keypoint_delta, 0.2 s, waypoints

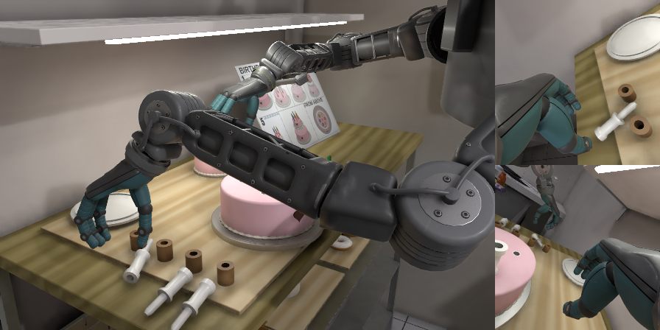R -36 272 956, -27 94 -22, -74 -35 -57, 50, tips 15 15 125, 21 79 126, 4 80 125, -12 80 122. L -196 342 607, 1 100 -9, 97 -3 -24, 49, tips 15 -14 124, 21 -79 125, 4 -79 125, -12 -79 122. Base. Camera 1288, 0 34 94, 100 0 0

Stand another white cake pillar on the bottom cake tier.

R500500500t500500500i500500500m500499500 L496517487519498546509501542t500500500i500500500m500500500r500500500
